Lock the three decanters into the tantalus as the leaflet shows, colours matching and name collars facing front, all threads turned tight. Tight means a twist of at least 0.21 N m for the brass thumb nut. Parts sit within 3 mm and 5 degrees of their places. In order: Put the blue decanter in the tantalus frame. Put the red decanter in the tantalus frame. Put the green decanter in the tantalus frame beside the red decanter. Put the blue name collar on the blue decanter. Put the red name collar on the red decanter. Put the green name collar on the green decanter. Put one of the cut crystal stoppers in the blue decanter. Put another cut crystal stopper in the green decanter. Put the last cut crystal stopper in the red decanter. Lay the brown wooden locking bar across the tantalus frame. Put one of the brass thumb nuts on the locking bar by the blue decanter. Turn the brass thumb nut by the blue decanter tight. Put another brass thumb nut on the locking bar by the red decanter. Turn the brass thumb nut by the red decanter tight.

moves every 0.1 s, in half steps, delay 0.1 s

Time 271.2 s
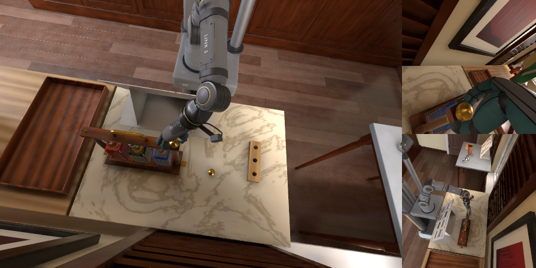C567 R491636300501600501414501449036t513515604i520564605m505564605e510563392

R498498500498380500500
R496496498496392500500
R494496498496400500500
R494496496498404500500
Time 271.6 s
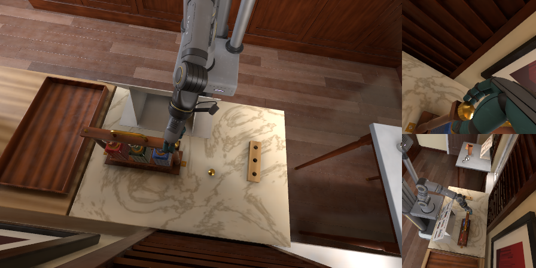C567 R492636301500600501463501407036t513515604i520563605m505563605e507561398

R494496496498404500500
R496498494498390498500
R498498494498376498500
R500496494496376496500
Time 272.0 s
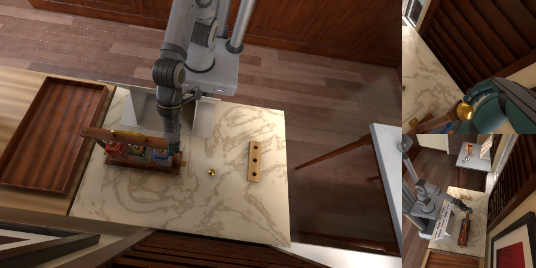C567 R491636301498600502524502403036t513515604i520563605m505563605e503562395

R500496494496390496500
R500496498498422496500
hold
R498498500
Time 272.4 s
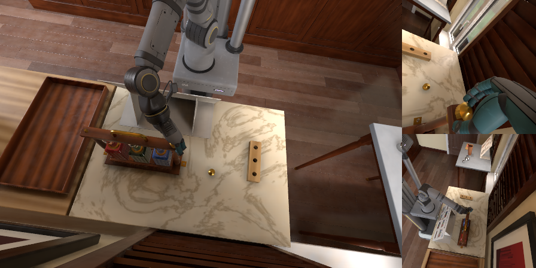C567 R491636300499600500565501424036t513515604i520563605m505563605e496566388

R498498500500494498500
hold
hold
hold
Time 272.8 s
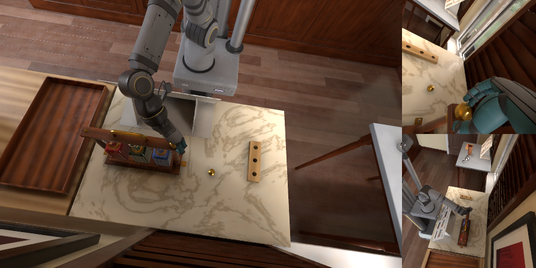C567 R491636300500600500569500427036t513515604i520563605m505563605e496566388

R500500500500502500500t500502500i500498500m500498500
R500500500500504500500t500505500i500495500m500495500
R500500500500506500500
R500500498500508500500t500504500i500495500m500495500
R500500498500508500500t500504500i500495500m500495500
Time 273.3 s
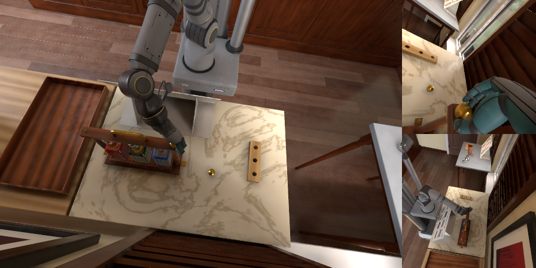C567 R491636300500600500567500426027t513519604i520559605m505559605e496566388

R500500498500506500500t500499500i500495500m500495500
R500500500500506500500i500495500m500495500
R498500500500510500500t500504499i500499499m500499499
R498500500500530500500t501510498i500498499m500498499
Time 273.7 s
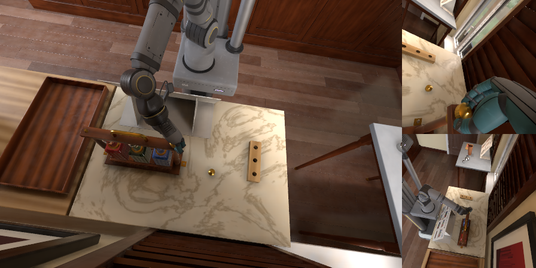C567 R491636300500600500565500424024t513518605i520555606m505555606e497565389

R498500500500554500500t501515497i499496499m500496498
R500500500500586500500t501515497i499494499m500494498
R500500500500610500500
R498500500500614500500t501509498i500496498m499495498
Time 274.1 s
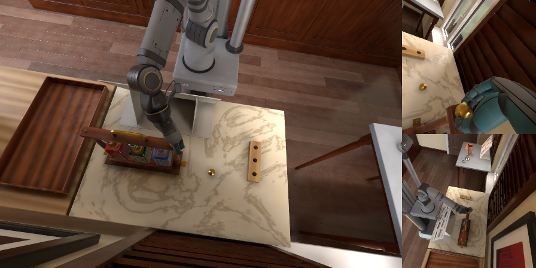C567 R491636300500600501539501408021t512521604i520555605m506556605e502562394

R498498500498608500500t502509498i499495498m499494498
R500498500498602500500t502510497i499494498
R500498500498598500500t502511497i499493498m500492497
R500498500498598500500t502512497
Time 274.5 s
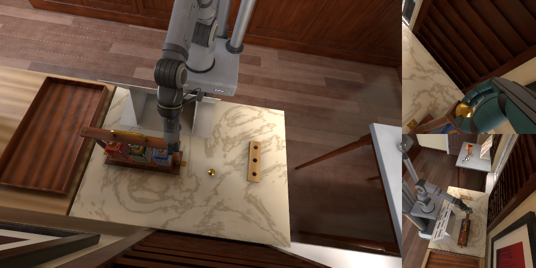C567 R491636300501600501475501403021t512522604i520556605m505557605e507561398

R500498500498602502500
R498498498498614502500i499492498m499491497
R498498498500626504500
R498498498500636504500
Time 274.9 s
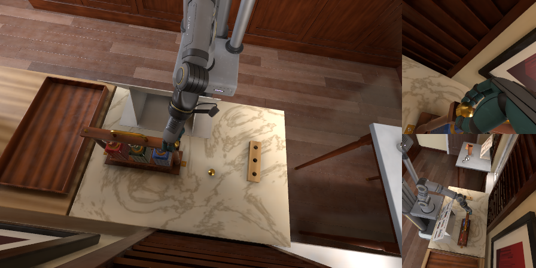C567 R491636300502600500426502432021t512523604i521555605m505557605e510562394

R498498500500640504500
R500498500500640504500
R500498502500640502500
R500498502502640502500
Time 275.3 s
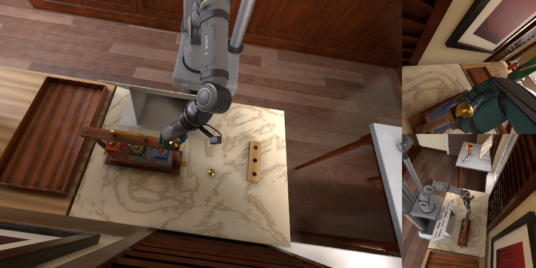C567 R490636300501600499400501500021t512522604i520555605m505556605e513569379

R502498502502632502500
R502498502502616502500
R502498502502592500500
R502498502502558500500
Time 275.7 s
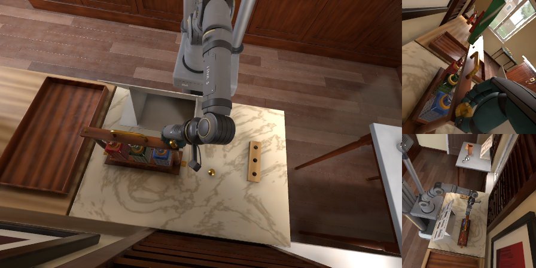C567 R490636300500600499417500556021t512522604i520555605m505556605e514580365

hold
Rt504512497i498493498
hold
R502498500
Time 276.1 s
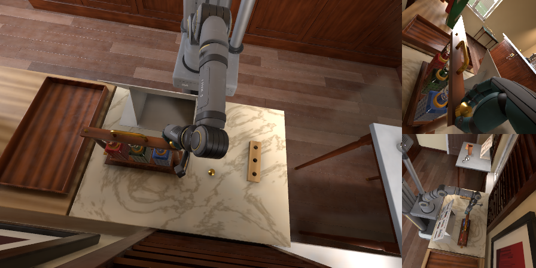C567 R490636300499600499429500570021t513522604i520555605m505556605e514583362

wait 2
Rt501507498i499495499m500495498
Rt500501500i500499500m500499500
Rt500499500i500501500m500501500
Rt500498500i500501500m500501500
Rt500498500i500502500m500502500
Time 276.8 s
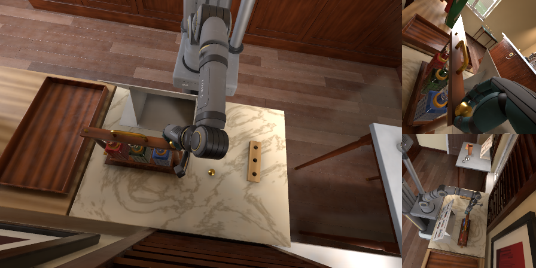C567 R491636300499600499429500571025t514521604i520558606m505558606e514583362

Rt500497500i500502500m500502500
Rt500496500i500505499m500505499
Rm500504499
Rt499498500i500503500
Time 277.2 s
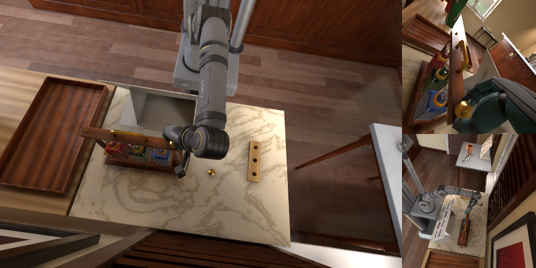C567 R491636300500600500429500570034t514517604i520563605m505563605e514583362

hold
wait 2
R498500500500458500500e498468530
R498500500500422500500
R500498502500422500500
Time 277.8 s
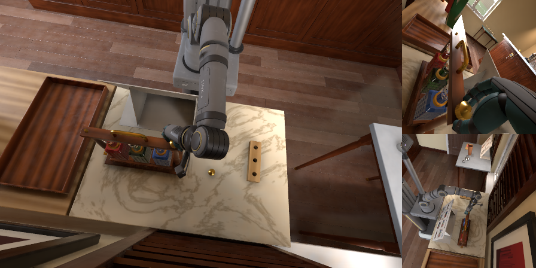C567 R491636300500600500419500559034t513516604i520563605m505563605e513580365

R502498502500448500500
hold
R500500498500492500500
R498498500
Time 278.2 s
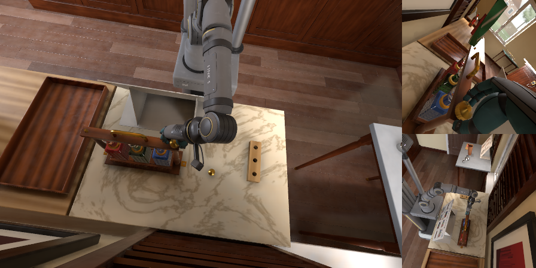C567 R491636300500600500408500539034t513516604i520563605m505563605e514575370

hold
R498498500500494500500
R498500500500458500500
R498500500500422500500
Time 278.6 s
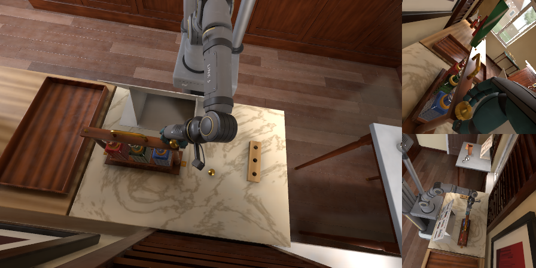C567 R491636300500600500406500535034t513516604i520563605m505563605e514574371

R498498500500424500500
hold
R500500500500478500500
hold
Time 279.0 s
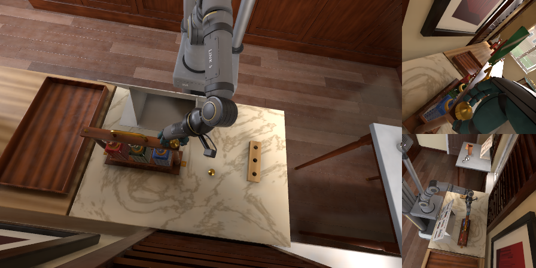C567 R491636300500600500400500503034t513516604i520563605m505563605e513569378

R500500500
hold
Rt500503500i500497500m500498500
R498498500t500505500i500495500m500496500
R496498500t500505500i500495500
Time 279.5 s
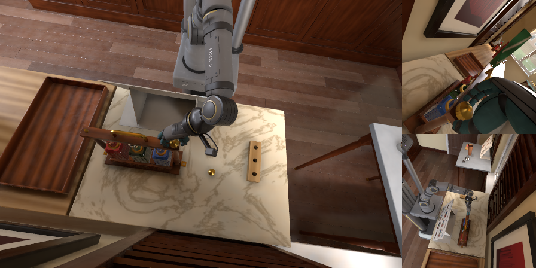C567 R491636300500600500400500502032t513517604i520562605m505562605e513569378

Rt500504500i500494500m500496500
Rt500504500i500494500m500496500
Rt500499500i500496500m500496500
Ri500500499m500496500
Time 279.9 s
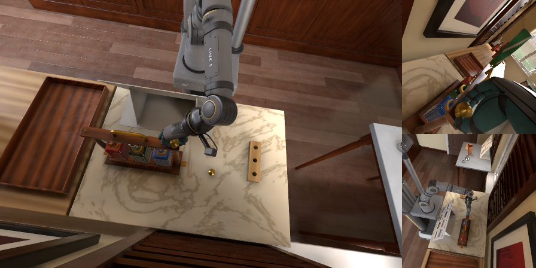C567 R490636300500600500400500502024t513520605i520556605m505556605e513569378

Rt500508498i499495498m500498499
Rt502522494i498489497m500493497
Rt502526491i498486496m500491496
Rm500490496
Ri498486496
Rm500489496
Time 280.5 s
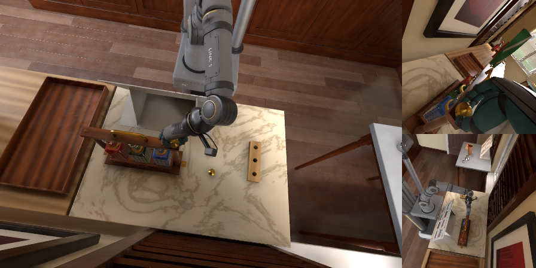C567 R491636300500600500400500502020t513523604i520555606m505556605e513569378

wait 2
R498500500500508500500
R498500500500516500500
R498500500500522500500
R498500500500524500500
R498500500500526500500
